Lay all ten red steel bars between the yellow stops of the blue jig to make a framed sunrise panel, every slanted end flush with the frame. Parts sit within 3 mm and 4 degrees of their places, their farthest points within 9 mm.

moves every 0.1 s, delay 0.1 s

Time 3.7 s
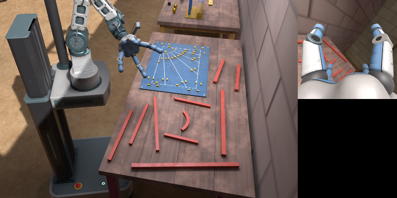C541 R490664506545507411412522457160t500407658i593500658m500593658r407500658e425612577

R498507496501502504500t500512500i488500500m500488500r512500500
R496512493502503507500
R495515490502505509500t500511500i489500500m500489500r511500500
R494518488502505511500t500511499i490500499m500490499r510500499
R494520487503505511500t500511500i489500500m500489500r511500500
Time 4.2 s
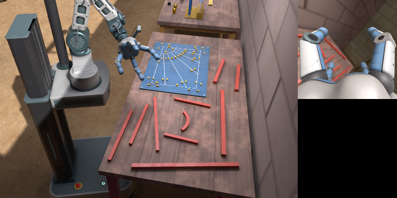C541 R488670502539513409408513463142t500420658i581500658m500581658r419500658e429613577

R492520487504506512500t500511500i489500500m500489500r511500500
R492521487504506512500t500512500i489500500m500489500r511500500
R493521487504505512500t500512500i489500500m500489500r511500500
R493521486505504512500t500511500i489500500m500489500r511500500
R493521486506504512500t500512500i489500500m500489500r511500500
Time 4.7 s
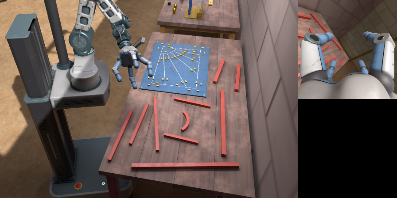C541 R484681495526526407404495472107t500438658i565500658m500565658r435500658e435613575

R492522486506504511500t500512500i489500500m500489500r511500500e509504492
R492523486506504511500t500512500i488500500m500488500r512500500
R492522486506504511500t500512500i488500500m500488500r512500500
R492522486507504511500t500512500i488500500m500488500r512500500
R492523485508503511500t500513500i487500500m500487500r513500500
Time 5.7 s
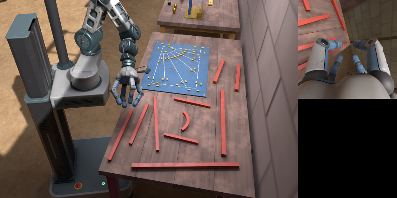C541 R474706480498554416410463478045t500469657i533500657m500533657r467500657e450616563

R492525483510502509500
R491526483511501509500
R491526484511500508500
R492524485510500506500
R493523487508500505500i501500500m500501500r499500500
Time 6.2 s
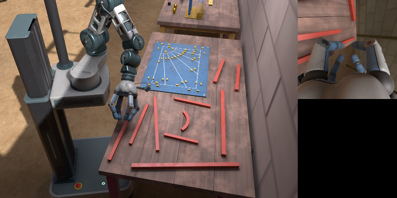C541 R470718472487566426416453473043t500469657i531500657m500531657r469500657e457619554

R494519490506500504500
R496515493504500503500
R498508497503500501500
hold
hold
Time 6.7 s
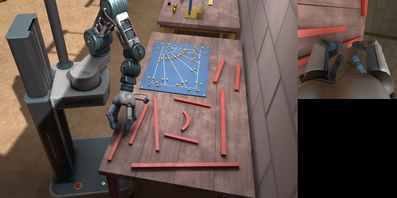C541 R467727468483572433419451468044t500469657i531500658m500532658r468500658e461622545

hold
R500500500
R500503500
R500509499
R500514499
R500516499499500500500e506512493
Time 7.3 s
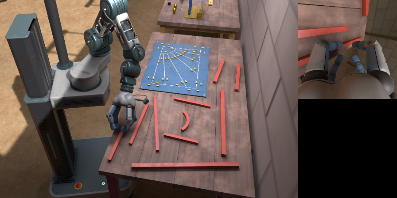C541 R467730468483572433419451468044t500469657i532500658m500532658r468500658e463624544

R500514500t500502499i496500499m500496499r504500499
R500510501t500507497i489500496m500489496r511500496
R501507500t500510500i489500500m500489500r511500500
R500506500t500509501i490500501m500490501r510500501
Rt500507502i497500502m500497502r503500502
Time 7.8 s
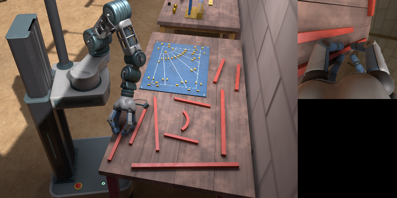C541 R467736468483572432419451469028t500476656i523500656m500523656r477500656e465628541

R500501500t500500498i496500497m500496497r504500497
Rt500507494i486500491m500486491r515500490
Rt500513490i478500484m500478484r525500483
Rt500514491i480500486m500480486
Rt500517491i484500490m500484490r525500485
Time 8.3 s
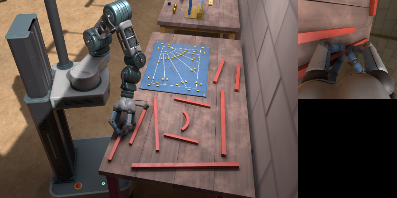C541 R467736468483572432419451468012t500479655i510500650m500510650r482500654e465628541

Rr524500487
R500500500t500517493
Rt500516493r524500486
R500498500
R500494500
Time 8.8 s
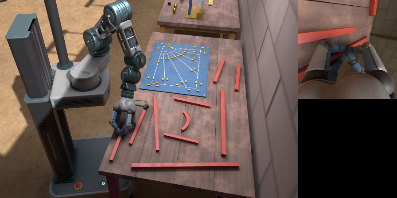C541 R467736468483572432419451468011t500479655i509500650m500509650r482500655e465628541

R500487500
R500481500
R503478503500499500500
R508479507500496500500
R515483512500491500500
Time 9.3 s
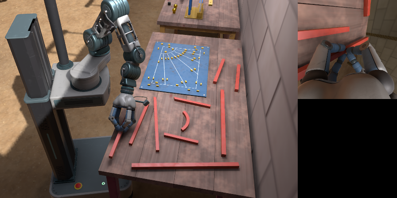C541 R468728468484572432419451467011t500479655i509500650m500509650r482500655e461622547

R522488517500487500500
R527492522500485501500
R530495525500483501500
R530496526500481500500r524499485
R529497526500481500500r524499485
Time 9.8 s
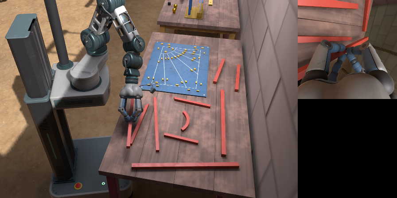C541 R481723479501572430431450448011t500479655i509500650m500509650r482500655e456619556

R528497526501481500500r524498486
R528497525501481500500r524498486
R527496525500481499500r524498485
R526497526500481500500t500517491r524498485e486498509
R525497526500481500500r524498485
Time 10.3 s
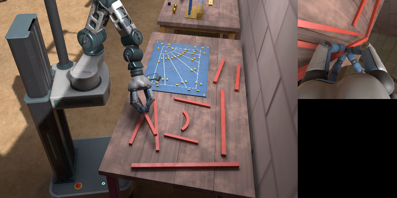C541 R496722492525572435452451427011t500479655i509500650m500509650r482500655e450617562

R523497525500481500500r524498485
R522497525500481500500r524498485
R521498525501481500500r524498485
R520497525501481499500r524498485
R520497525500481500500r524498485
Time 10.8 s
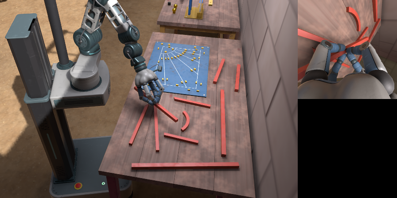C541 R508721505543572445477450416011t500479655i509500650m500509650r482500655e445616564

R519498525500481500500r524497485
R518498525500481500500r524497485
R516498524501481500500r524497485
R516499525501481500500r524497485
R515499525500481500500r524497485
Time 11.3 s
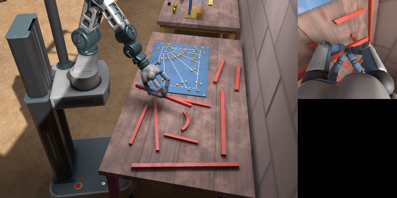C541 R519720520560572465509451414011t500479655i509500650m500509650r482500655e441615563

R513499525500481500500r524497485
R512498523501482499500r524497485
R510499520501484500500r524497485
R507499516500487500500r524497485e505500496
R505499511500491500500r524497485e506499498
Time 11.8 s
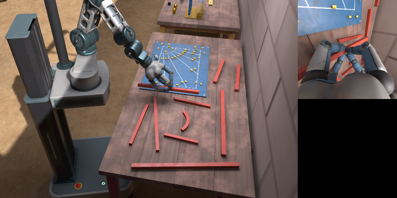C541 R525720532568572486536451421011t500479655i509500650m500509650r482500655e442616561

R503500507500495500500t501517491r524496485
R501500503500497500500t501517491r524496485
Rt501517491r524496485
Rt501517491r524496485
Rt501517491r524496485
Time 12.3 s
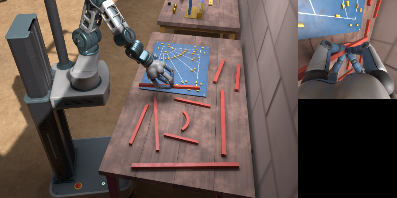C541 R526720535569572491541450424011t500479655i509500650m500509650r482500655e443616560

R500499500t501517491r524496485
R502499504501497500500t501517491r524496485
R504499508501494500500t501517491r524496485
R505499513500490500500t501517491r524496485
R505500518500486500500t501517491r524496485e508501495
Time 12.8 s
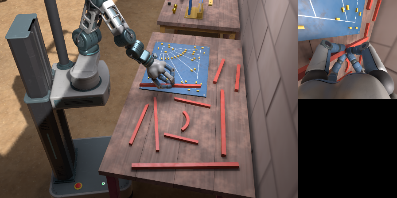C541 R528720537569572495546451426011t500479655i509500650m500509650r482500655e443616560

R506500522500483500500t501517491r524495485e512500494
R508500523500481500500t501517491r524495485e513501493
R507500525500481500500t501517491r524495485
R505500525500481500500t501517491r524495485
R504500525501481500500t501517492r524495486e513503492
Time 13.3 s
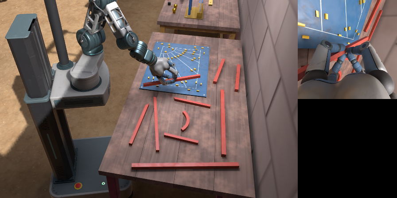C541 R531720551567572519568451446011t500479655i509500650m500509650r482500655e449618557

R503500524501481500500t501517492r524495486
R503501524500481500500t501517492r524495486
R501501524500481500500t501517491r524495485
R500501524500481500500t501517491r524495485
R500501524500481500500t501517491r523495485
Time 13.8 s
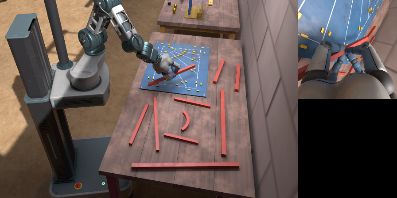C541 R532720564556572540583451472011t500479655i509500650m500509650r482500655e455620553

R499501525500481500500t501517491r523495486
R497502525501481500500t501517491r523495486
R497502524501481500500t501517491r523495486
R496502524500481500500t501517491r523495486
R495501525500481500500t501517491r523495486
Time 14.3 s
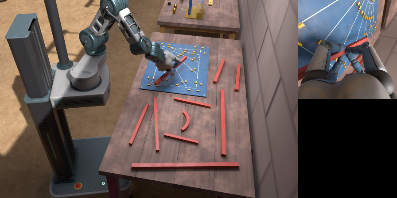C541 R530722578539572557587451502011t500479655i509500650m500509650r482500655e462623552

R493502525500481500500t501517491r523495486
R493502524500481500500t501517491r523495486
R492502525500481500500t501517491r523495486
R491502525500481500500t501517491r523494486
R490503525501482500500t501517491r523494486
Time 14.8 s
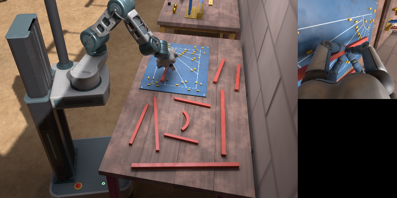C541 R526723590520572566582451529011t500479655i509500650m500509650r482500655e468626554

R491504522501484500500t501517491r523494486
R492505519500486500500t501517491r523494486
R493506513500489500500t501517491r522494486
R495506509500493500500t501517491r522494486
R497504504t501517491r522494486
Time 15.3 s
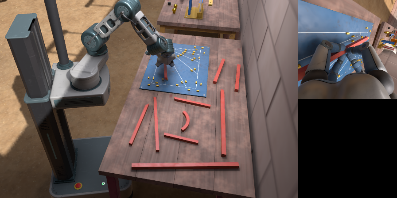C541 R521726600502572570573451548011t500479655i509500650m500509650r482500655e475630556

R499501501500499499500t501517491r522494486
Rt501517491r522494487
R500499500500500500500t501517491r522494487
R500499500t501517491r522494487
Rt501517491r522494487e496502501
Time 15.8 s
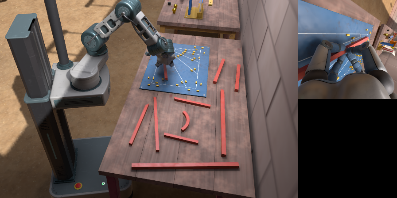C541 R521726601501572570571451550011t500479655i509500650m500509650r482500655e475631557

Rt501517491r522494487
Rt501517491r522494487
Rt501517491r522494487
R500503500500501500500t501517491r522494487
R500509499499502500500t501517491r522494487
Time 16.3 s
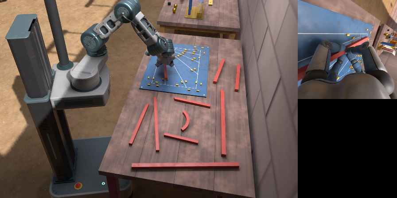C541 R521726601501572570571451550011t500479655i509500650m500509650r482500655e475631557

R500512499499503500500t501517491r522494487
R500513499t501517491r522493487
R500512500t501517491r521493487
R501510500t501517491r521493487
R500506499t501517491r521493487
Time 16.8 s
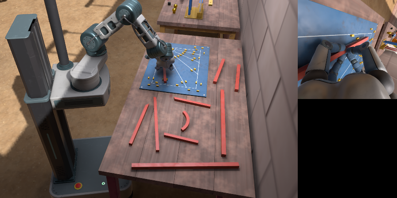C541 R521733601503572569573451548011t500479655i509500650m500509650r482500655e476634557

R500504499t501517491r521493487
Rt501517491r521493487
Rt501517491r521493487
Rt501517491r521493487
Rt501517491r521493487
Rt501517491r521493488
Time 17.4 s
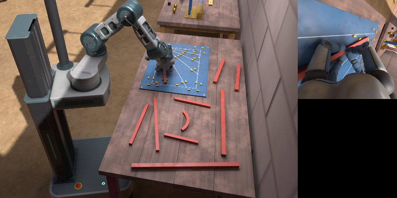C541 R521734601503572569573451548011t500479655i509500650m500509650r482500655e477635556

R500500500t501513493i489500493m500489493r516497491
R500499500t500504498i496500498m500496498r506498497
Rt500499500i501500500m500501500r499500500
R500497500t500497500i503500500m500503500r497500500
R500497500t500497500i503500500m500503500r497500500
R500495500
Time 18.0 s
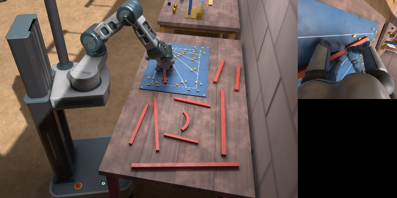C541 R521734601503572569573451548018t500476656i512500651m500512651r478500656e477635556

R500493500
R499489500
R500485498t500499501i508500503m500508503r496500501
R502482491t500498501i511500504m500511504r495500501
R504481482t500495501i515500505m500515505r492500501
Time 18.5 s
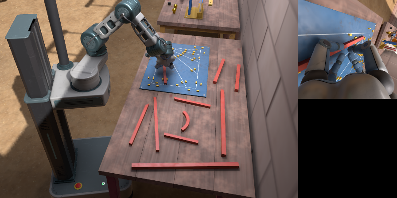C541 R521727599504573569573451548026t500473656i518500653m500518653r475500656e474631557

R506484471501501500500t500495501i512500504m500512504r493500501
R509488461i509500503m500509503
R511492454
R512494450500501501500
R511495448500502501500e510508470
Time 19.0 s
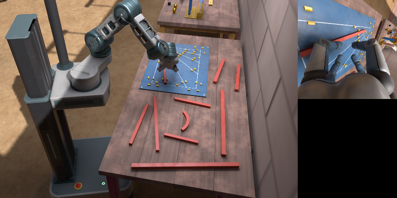C541 R526721579505572569574451546043t500469657i531500657m500531657r469500657e476630546

R511495447e510508469
R511497448500501500500e512509468
R512498448500501500500e514510466
R512499448e514510465
R512500448500502500500e515512463
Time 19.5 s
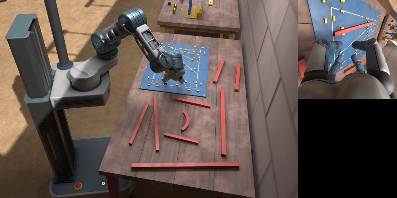C541 R532719552506572569575451545043t500469657i531500657m500531657r469500657e483635529

R512501448
R512501448e515508459
R512502448501502499500e515503455
R512504447e513501453
R511505447500502500500e512503452
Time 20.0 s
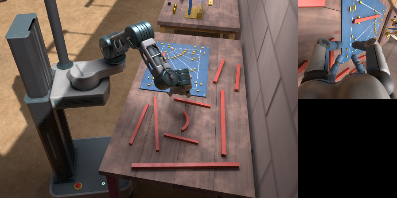C541 R538720527508572569576451542043t500469657i531500657m500531657r469500657e489638512

R511505447e510507452
R512506448500502500500e508508450
R511507450e506509448
R509508457500502499500e503510455
R507509465e501512463
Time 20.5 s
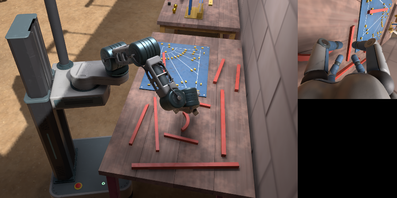C541 R544724499509572569577451541043t500469657i531500657m500531657r469500657e495643481

R505508477e501511474
R504508485500501500500e500509484
R502505493
hold
hold
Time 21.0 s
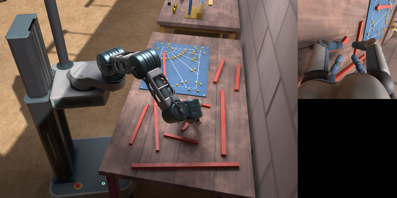C541 R546727491510572569577451540043t500469657i531500657m500531657r469500657e495647473

R500506500
R500512500
R500516500
R500515499
R500512500t500504499i494500498m500494498r506500498
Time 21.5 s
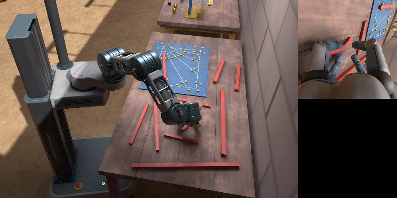C541 R546733491510572569577451540043t500469657i531500657m500531657r469500657e496650473

R500509500t500504500i495500500m500495500r504500500
R500506500t500511500i489500500m500489500r511500500
R500504500t500510501i490500501m500490501r509500501
Rt500503499i495500499m500495499r504500499
R500501500t500509494i485500492m500485492r515500492
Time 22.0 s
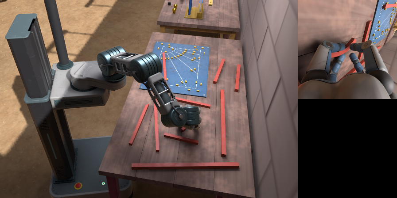C541 R546736491510572569577451540023t500478658i520500657m500520657r478500658e496651473

Rt500516490i476500485m500476485r526500485
Rt500519489i474500483m500474483r528500483
Rt500518491i482500488m500482488
Ri484500490m500484490
Rt500517492
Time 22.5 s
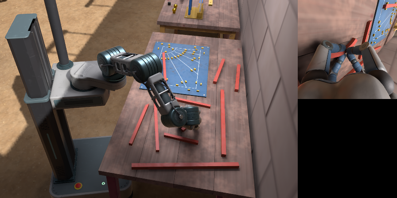C541 R546736491510572569577451540010t500480655i509500651m500509651r481500655e496651473

R500498501
R500494501
R500488500
R500481500
R499477505500501500500
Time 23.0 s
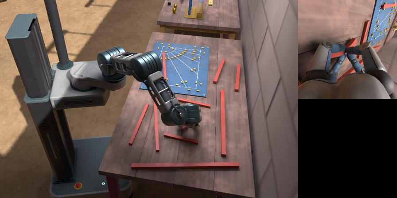C541 R546733491510572569577451540010t500481655i509500651m500509651r481500655e496650473

R498478514500502500500
R498482525500504500500
R498487536500506500500
R497490546500507500500
R495492552500508500500
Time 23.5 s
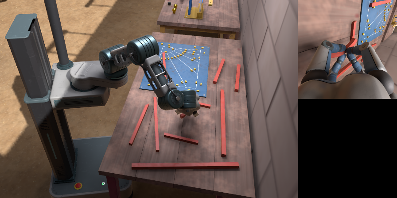C541 R545723506516572567580451533010t500481655i509500651m500509651r481500655e492635487

R495494555500508500500
R495495556500508500500
R495495556500508501500
R495496556500509501500
R495496555500509500500
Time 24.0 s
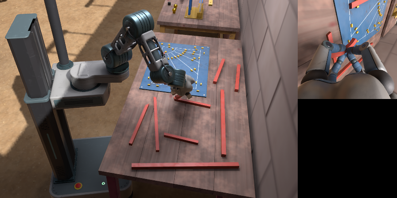C541 R543721535527572564585451520010t500481655i509500651m500509651r481500655e487622511

R495497556500508500500
R495497556500508500500
R496498556500509501500
R496498556500509500500e485494548
R495499556500508500500e483497551
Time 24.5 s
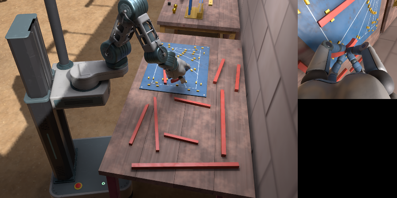C541 R541720564536572559587451506010t500481655i509500651m500509651r481500655e481616534

R495499556500508500500e481499551
R495500556500509500500e480499549
R495500556500509500500e477501548
R495501556500509500500e478501545
R495501556500509500500e479501542
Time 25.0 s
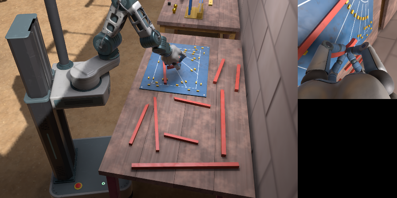C541 R539720593545572553587451493010t500481655i509500651m500509651r481500655e470616559

R495502556500509500500
R495503557500508500500
R495503557500508500500
R496504557500509500500
R496504557499509499500i484500489r526499484
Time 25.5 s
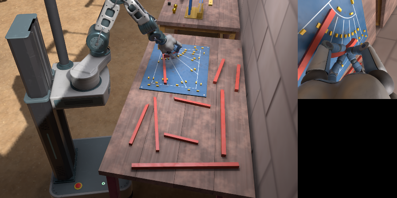C541 R537722622553572545585451479010t500481655i509500651m500509651r481500655e462617579

R495505554499508499500
R496506547500507500500
R497507537500506500500
R498508526500504500500
R498506516500502500500
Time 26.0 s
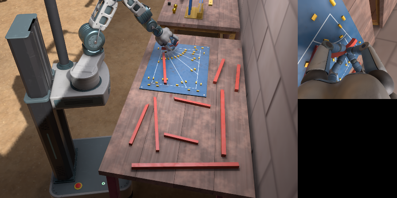C541 R535725644558572539582451469010t500481655i509500651m500509651r481500655e458622595

R500503506500501500500r526499484
Rr526499484
R500500499r527499484
Rr527499484
R500501500r527499484
R500505500498499502500r526499484
R500510500497499504500r526499484
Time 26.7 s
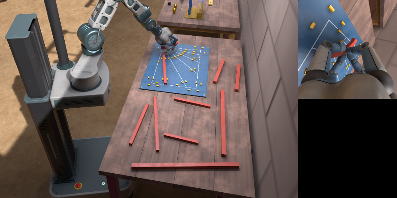C541 R535726645558572538581451469010t500481655i509500651m500509651r481500655e458623597

R500512500498499503500r526499484
R500511500r527499484
R500509499r527499484
R500507498r526498484
R500506497r526498484
